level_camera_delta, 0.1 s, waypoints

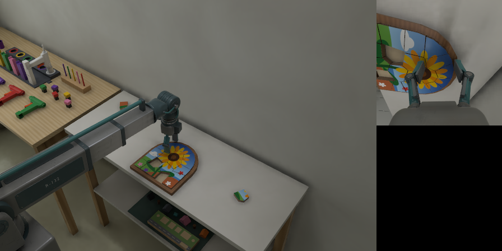R -94 1078 1100, 0 100 -1, 41 1 91, 67. Base. Camera 1116, -1 66 75, 100 2 0

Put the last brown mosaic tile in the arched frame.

R489487513501500500492 B500500500
